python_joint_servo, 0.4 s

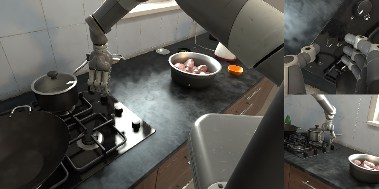R joints -42 61 3 64 -21 65 -144, 568 484 90, 0 -1 -100, -99 14 0, 56, tips 0 -40 176, 30 38 178, 0 39 178, -30 38 178. Torso joints 884. Camera -184 291 586, 81 1 -58, 5 -100 4
arm.servo_j([-0.735, 1.070, 0.049, 1.115, -0.362, 1.128, -2.515])
arm.gripper.move(0.056)
arm.move_thumb(0.000, -0.040, 0.176)
arm.move_index(0.030, 0.038, 0.178)
arm.move_middle(0.000, 0.039, 0.178)
arm.move_ring(-0.030, 0.038, 0.178)
torso.move(0.884)

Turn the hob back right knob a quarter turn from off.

arm.servo_j([-0.734, 1.091, 0.052, 1.108, -0.359, 1.107, -2.505])
arm.gripper.move(0.046)
arm.move_thumb(0.000, -0.032, 0.174)
arm.move_index(0.030, 0.034, 0.177)
arm.move_middle(0.000, 0.035, 0.177)
arm.move_ring(-0.030, 0.034, 0.177)
